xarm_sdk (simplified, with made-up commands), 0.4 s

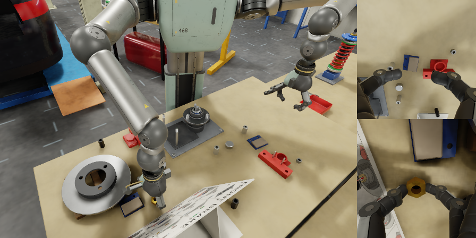R 611 -213 21, -1 -1 -100, -93 -36 1, 24, tips 0 -22 145, 23 95 135, 0 20 146, -23 91 139. L 375 342 194, 0 2 -100, 92 40 1, 42, tips 0 31 129, 23 -103 129, 0 -29 131, -23 -97 134. Base. Camera 968 -192 707, -73 11 -67, 14 99 1
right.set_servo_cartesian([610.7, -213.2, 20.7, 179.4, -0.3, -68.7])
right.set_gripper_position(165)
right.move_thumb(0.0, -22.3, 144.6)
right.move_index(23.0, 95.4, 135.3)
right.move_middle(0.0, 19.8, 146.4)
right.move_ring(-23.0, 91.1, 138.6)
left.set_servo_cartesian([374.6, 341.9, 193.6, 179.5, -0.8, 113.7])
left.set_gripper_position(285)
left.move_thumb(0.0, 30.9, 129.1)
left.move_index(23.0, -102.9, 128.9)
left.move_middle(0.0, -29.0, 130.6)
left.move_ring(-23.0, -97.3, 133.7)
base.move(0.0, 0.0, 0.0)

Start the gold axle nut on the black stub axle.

right.set_servo_cartesian([607.0, -210.6, 47.7, 179.3, -0.3, -66.8])
right.set_gripper_position(67)
right.move_thumb(0.0, -9.7, 140.1)
right.move_index(23.0, 89.2, 139.9)
right.move_middle(0.0, 0.6, 138.9)
right.move_ring(-23.0, 88.3, 140.1)
left.set_servo_cartesian([374.5, 342.0, 193.6, 179.5, -0.8, 113.7])
left.set_gripper_position(283)
left.move_thumb(0.0, 30.7, 129.3)
left.move_index(23.0, -102.8, 129.0)
left.move_middle(0.0, -29.1, 130.5)
left.move_ring(-23.0, -101.5, 129.6)
